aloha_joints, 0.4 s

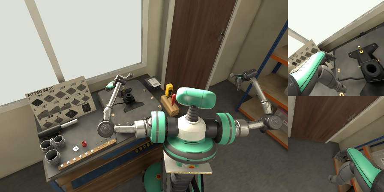R joints 119 87 -64 112 -102 96 -155, 490 -430 1015, -2 -14 -99, 99 -14 0, 62, tips 15 9 124, 21 85 126, 4 86 125, -12 86 122, -28 87 110. L joints 103 104 -54 119 73 -97 55, 425 506 975, -1 0 -100, -70 -72 1, 96, tips 15 9 124, 21 -103 125, 4 -103 126, -12 -104 122, -28 -102 103. Torso joints 106. Base. Camera -545 294 1914, 71 0 -71, 1 -100 2
[1.790, 1.810, -0.950, 2.071, 1.280, -1.687, 0.966, 1.00, 0.015, 0.009, 0.124, 0.021, -0.103, 0.125, 0.004, -0.103, 0.126, -0.012, -0.104, 0.122, -0.028, -0.102, 0.103, 2.083, 1.515, -1.117, 1.947, -1.772, 1.670, -2.698, 0.65, 0.015, 0.009, 0.124, 0.021, 0.085, 0.126, 0.004, 0.086, 0.125, -0.012, 0.086, 0.122, -0.028, 0.087, 0.110, 0.106, 0.000, 0.000, 0.000]

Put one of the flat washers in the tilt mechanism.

[1.791, 1.810, -0.950, 2.072, 1.280, -1.687, 0.966, 1.00, 0.015, 0.009, 0.124, 0.021, -0.102, 0.125, 0.004, -0.104, 0.126, -0.012, -0.104, 0.122, -0.028, -0.103, 0.104, 2.083, 1.515, -1.117, 1.947, -1.772, 1.670, -2.699, 0.65, 0.015, 0.008, 0.124, 0.021, 0.085, 0.126, 0.004, 0.086, 0.125, -0.012, 0.086, 0.122, -0.028, 0.090, 0.109, 0.106, 0.005, 0.005, -0.053]
